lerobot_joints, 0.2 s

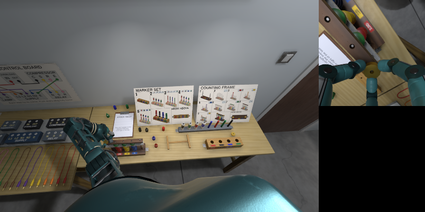R joints -11 36 54 -38 -103 -75, 552 21 953, 0 0 -100, 16 99 0, 22, tips 0 -20 152, 17 10 152, -16 9 151. Torso joints 838. Base. Head -35 52. Camera 91 -43 1726, 51 -35 -79, -57 -82 0
{"j1.pos": -10.7, "j2.pos": 36.1, "j3.pos": 54.3, "j4.pos": -38.4, "j5.pos": -102.8, "j6.pos": -74.6, "grip.pos": 15, "thumb_x.pos": 0.0, "thumb_y.pos": -19.9, "thumb_z.pos": 152.0, "index_x.pos": 17.1, "index_y.pos": 9.9, "index_z.pos": 151.7, "middle_x.pos": -16.3, "middle_y.pos": 9.4, "middle_z.pos": 151.5, "t1.pos": 838.3, "forward.pos": 0.0, "left.pos": 0.0, "turn_left.pos": 0.0, "pan.pos": -34.9, "tilt.pos": 52.0}

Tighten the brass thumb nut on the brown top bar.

{"j1.pos": -10.0, "j2.pos": 39.7, "j3.pos": 47.4, "j4.pos": -35.2, "j5.pos": -107.0, "j6.pos": -63.3, "grip.pos": 4, "thumb_x.pos": 0.0, "thumb_y.pos": -4.4, "thumb_z.pos": 144.0, "index_x.pos": -2.9, "index_y.pos": -1.8, "index_z.pos": 139.7, "middle_x.pos": 2.6, "middle_y.pos": -1.2, "middle_z.pos": 140.0, "t1.pos": 838.3, "forward.pos": 0.0, "left.pos": 0.0, "turn_left.pos": 0.0, "pan.pos": -34.8, "tilt.pos": 52.0}
